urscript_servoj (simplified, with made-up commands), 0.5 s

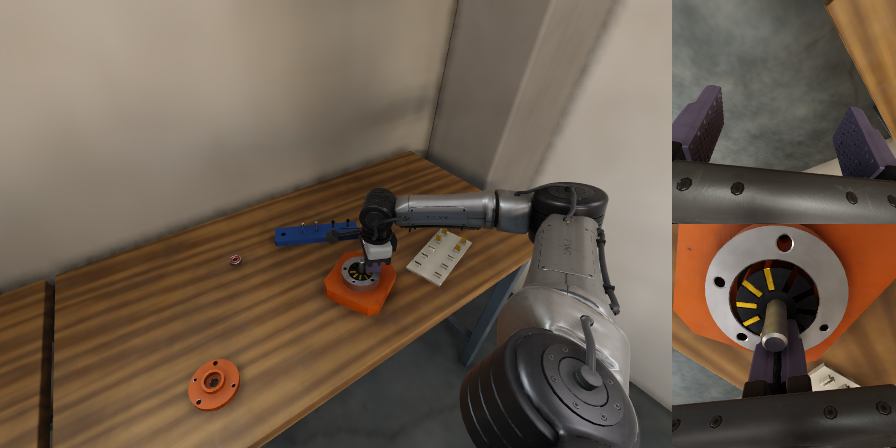R joints 101 114 -115 112 -100 78 -24, 233 -619 932, 0 0 -100, 40 -92 0, 3. L joints 101 27 -86 97 101 -98 71, 517 82 1158, 0 0 -100, 0 -100 0, 94. Torso joints 358. Base. Head -75 40. Camera 182 -82 1517, 20 -74 -65, -97 -26 0
right: servoj([1.7664, 1.9973, -2.0086, 1.9572, -1.7478, 1.3632, -0.4161])
right: rq_move(248)
left: servoj([1.7563, 0.4692, -1.5005, 1.6850, 1.7546, -1.7037, 1.2344])
left: rq_move(0)
set_torso([0.358])
set_base([0.000, 0.000, 0.0000])
set_head([-1.3083, 0.7017])

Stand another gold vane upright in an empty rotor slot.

right: rq_move(220)
